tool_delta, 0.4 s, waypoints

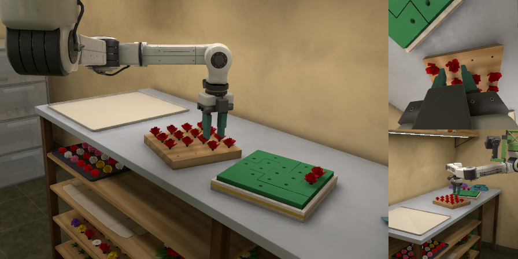R 76 400 1109, 0 100 0, -89 0 -46, 38. Base. Camera 484, 1 33 94, 100 -4 0

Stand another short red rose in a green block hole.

R501500514500500500500 B500500500
